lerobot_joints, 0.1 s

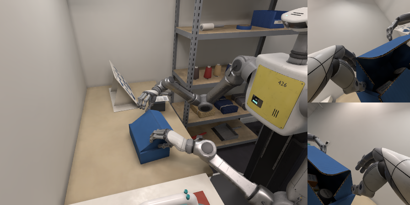R joints 9 27 19 113 88 -60 -39, 622 -319 153, 52 57 -63, 50 40 77, 44, tips 14 22 134, 25 81 136, 6 82 135, -11 82 131. L joints 20 16 -49 105 -35 -29 63, 612 -79 117, 63 -48 -61, -55 29 -79, 40, tips 14 -23 135, 25 -80 135, 7 -79 135, -11 -79 131. Torso joints 705. Base. Camera 774 509 700, -21 -83 -51, -97 24 0
{"right_j1.pos": 8.9, "right_j2.pos": 26.9, "right_j3.pos": 19.4, "right_j4.pos": 113.0, "right_j5.pos": 88.0, "right_j6.pos": -60.0, "right_j7.pos": -38.7, "right_grip.pos": 42, "right_thumb_x.pos": 13.9, "right_thumb_y.pos": 21.8, "right_thumb_z.pos": 133.9, "right_index_x.pos": 25.0, "right_index_y.pos": 81.3, "right_index_z.pos": 135.6, "right_middle_x.pos": 6.1, "right_middle_y.pos": 81.9, "right_middle_z.pos": 135.2, "right_ring_x.pos": -11.3, "right_ring_y.pos": 81.6, "right_ring_z.pos": 131.1, "left_j1.pos": 20.4, "left_j2.pos": 15.7, "left_j3.pos": -48.9, "left_j4.pos": 104.7, "left_j5.pos": -34.8, "left_j6.pos": -29.0, "left_j7.pos": 62.6, "left_grip.pos": 38, "left_thumb_x.pos": 14.0, "left_thumb_y.pos": -23.0, "left_thumb_z.pos": 134.5, "left_index_x.pos": 25.0, "left_index_y.pos": -79.5, "left_index_z.pos": 135.2, "left_middle_x.pos": 6.5, "left_middle_y.pos": -78.6, "left_middle_z.pos": 135.0, "left_ring_x.pos": -11.2, "left_ring_y.pos": -79.2, "left_ring_z.pos": 131.0, "t1.pos": 705.0, "forward.pos": 0.0, "left.pos": 0.0, "turn_left.pos": 0.0}

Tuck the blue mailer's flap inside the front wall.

{"right_j1.pos": 8.1, "right_j2.pos": 28.7, "right_j3.pos": 15.9, "right_j4.pos": 122.1, "right_j5.pos": 75.3, "right_j6.pos": -59.6, "right_j7.pos": -22.6, "right_grip.pos": 48, "right_thumb_x.pos": 12.9, "right_thumb_y.pos": 18.1, "right_thumb_z.pos": 134.1, "right_index_x.pos": 25.3, "right_index_y.pos": 83.7, "right_index_z.pos": 135.8, "right_middle_x.pos": 6.1, "right_middle_y.pos": 83.7, "right_middle_z.pos": 135.4, "right_ring_x.pos": -11.3, "right_ring_y.pos": 84.2, "right_ring_z.pos": 131.1, "left_j1.pos": 20.4, "left_j2.pos": 15.7, "left_j3.pos": -48.8, "left_j4.pos": 104.6, "left_j5.pos": -34.9, "left_j6.pos": -28.8, "left_j7.pos": 62.7, "left_grip.pos": 37, "left_thumb_x.pos": 14.1, "left_thumb_y.pos": -22.7, "left_thumb_z.pos": 134.6, "left_index_x.pos": 24.3, "left_index_y.pos": -76.6, "left_index_z.pos": 136.1, "left_middle_x.pos": 6.5, "left_middle_y.pos": -78.6, "left_middle_z.pos": 135.0, "left_ring_x.pos": -11.2, "left_ring_y.pos": -79.2, "left_ring_z.pos": 131.0, "t1.pos": 704.9, "forward.pos": 0.0, "left.pos": 0.0, "turn_left.pos": 0.0}
